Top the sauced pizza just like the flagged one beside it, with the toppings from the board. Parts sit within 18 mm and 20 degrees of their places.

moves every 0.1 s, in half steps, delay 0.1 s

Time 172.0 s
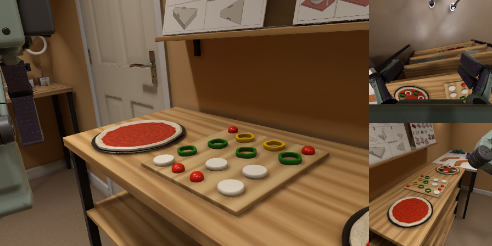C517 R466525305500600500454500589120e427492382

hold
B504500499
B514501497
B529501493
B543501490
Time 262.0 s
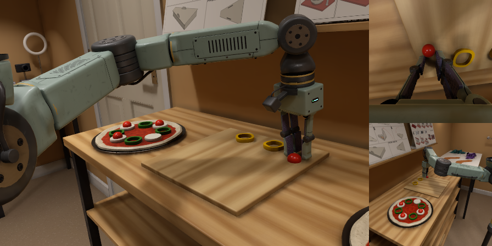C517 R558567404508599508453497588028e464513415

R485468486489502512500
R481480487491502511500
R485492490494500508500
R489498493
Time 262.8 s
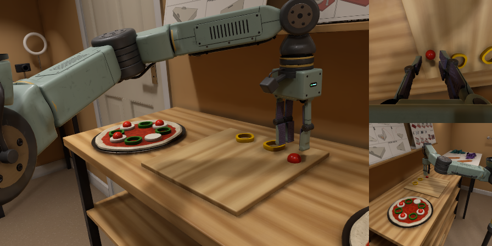C517 R555561401500600500454500589040e466510414

R502532501
R502538501
R501530502
R500522500
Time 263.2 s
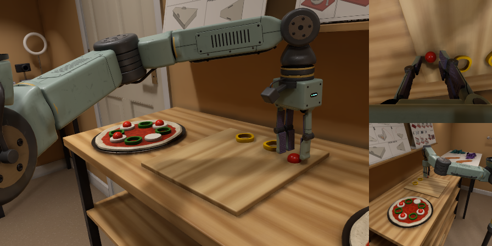C517 R555567401500600500454500589040e466513414

R500514500500500500485
R500508500
hold
R498502501
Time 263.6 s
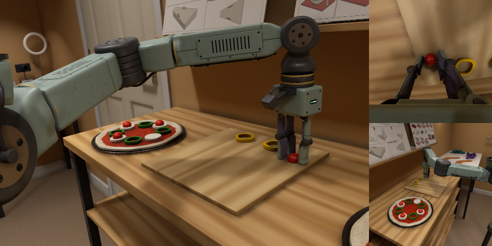C517 R555569401500600500454500589028e466514414

hold
hold
hold
R501498502
R501490502
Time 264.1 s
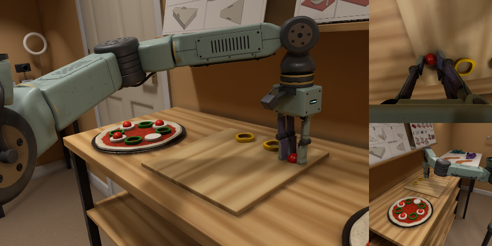C517 R555569401500600500454500589027e466514414

R500476500
R499466498
R502466499
R502472499
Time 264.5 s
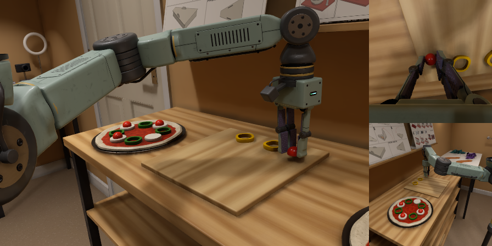C517 R555563401500600500454500589027e466512414

R500486500
hold
hold
R481494514500496500500
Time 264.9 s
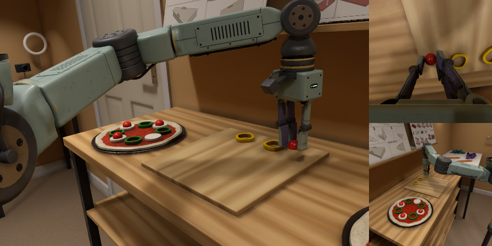C517 R555561401500600500454500589027e466511414

R457490529500490500500
R430486546499484498500
R413486557498480501500
R406488563498480501500
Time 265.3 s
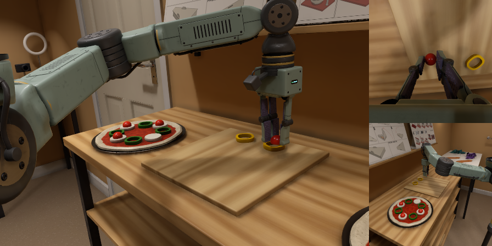C517 R543559410500600500445500584027e453510417

R403492566500480500500
R404496564500480500500
R402498564499478502500
R404500564499478502500
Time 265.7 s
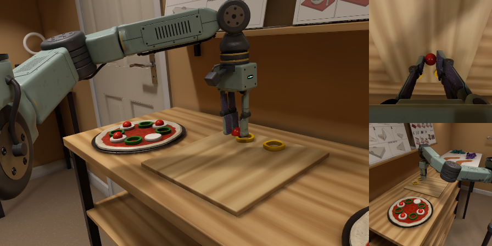C517 R523558423501600500434500575027e433510418

R406500563501478502500
R406500563501480502500
R404500564500480500500
R403500566500478500500
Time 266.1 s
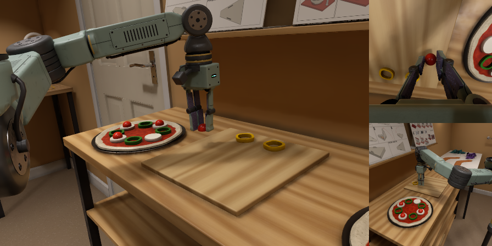C517 R503558436500600500423500564027e416511416

R404500564500480500500
R402502564501480502500
R404504564501480502500
R411512560501480502500
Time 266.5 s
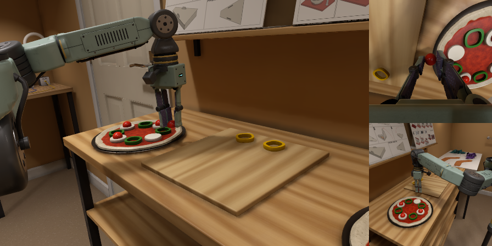C517 R483558450500600500415500552027e402512412

R422522552500482500500
R451534533
R483538511501496502500
R500532500
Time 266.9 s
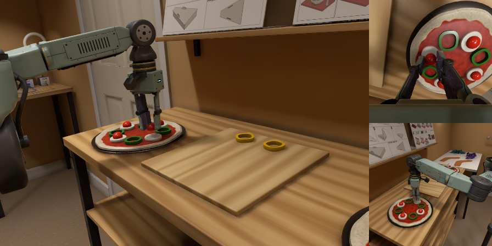C517 R472564457500600500411501545027e396515410

R502520499
R502510499
R502506499500500500510
R502504499
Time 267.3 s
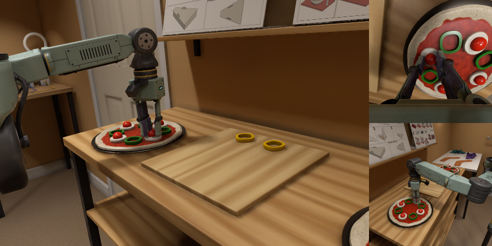C517 R472567457500600500410500544028e396517410

hold
hold
R500500500
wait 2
R500490500
R499478498
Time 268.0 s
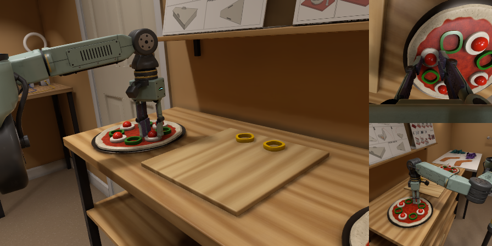C517 R472567457500600500410500544037e396517410

R495456497
R489438493500500500540
R478424483500500500540
R465418473500500500540
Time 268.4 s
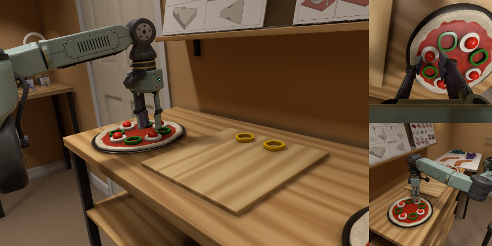C517 R471557456500600500410500544041e395511409

R451424460500500500540e456444457
R440436451500500500540e444444446
R434450446500500500540e442460444
R437460448498500501540
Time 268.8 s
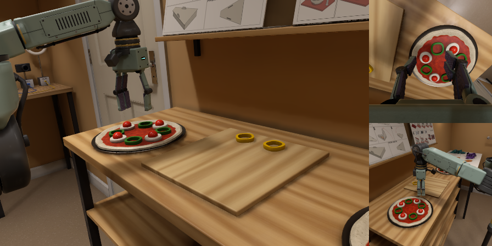C517 R462544449500600501410500544070e388503402

R451474460498500501540
R464482471498500501533
R481490485
hold
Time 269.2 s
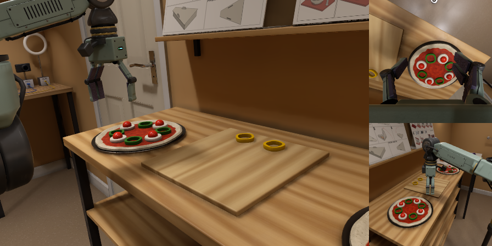C517 R451537440500600501410500544109e378500392

R500500500
hold
hold
hold
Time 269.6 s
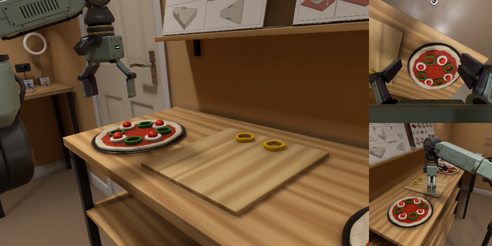C517 R451537439500600500410500544120e378500393

hold
hold
hold
hold
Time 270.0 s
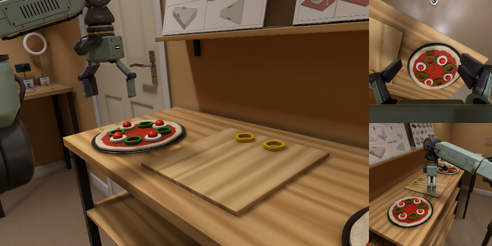C517 R451537439500600500410500544120e378500393

hold
hold
hold
hold
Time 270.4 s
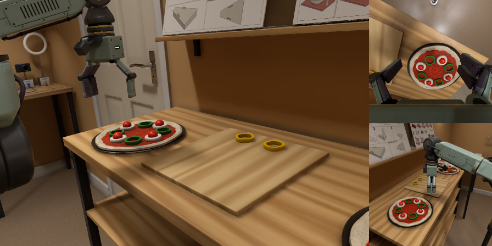C517 R451537440500600500410500544120e378500393

done
